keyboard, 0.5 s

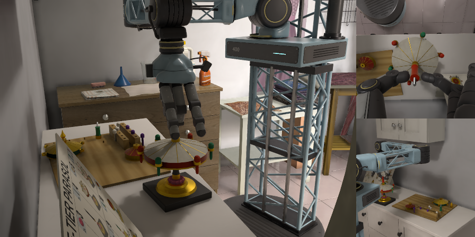R -16 275 846, 0 100 -1, 27 -1 -96, 25, tips 0 -26 158, 30 124 157, 0 23 160, -30 125 157. Base. Camera 1283, -1 30 95, 100 2 0

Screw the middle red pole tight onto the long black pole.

> d2 w2 q43
